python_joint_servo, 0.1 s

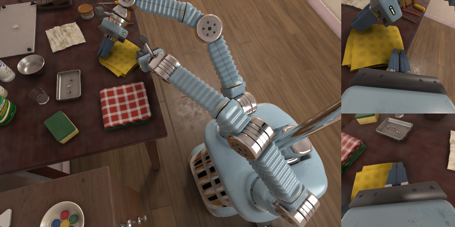R joints -102 -30 -116 57 3 73 113, 540 -547 788, 68 44 -59, 54 -84 0, 4. L joints -64 62 -4 46 18 31 153, 397 -495 787, 21 -85 -48, -97 -24 0, 7. Torso joints 204. Camera 483 69 1384, -16 -41 -90, -94 33 2
right.servo_j([-1.776, -0.519, -2.022, 1.001, 0.052, 1.269, 1.964])
right.gripper.move(0.004)
left.servo_j([-1.125, 1.081, -0.075, 0.810, 0.307, 0.541, 2.676])
left.gripper.move(0.007)
torso.move(0.204)

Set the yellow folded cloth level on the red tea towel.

right.servo_j([-1.801, -0.515, -2.025, 0.958, 0.042, 1.302, 1.988])
right.gripper.move(0.000)
left.servo_j([-1.135, 1.090, -0.093, 0.753, 0.301, 0.593, 2.701])
left.gripper.move(0.006)
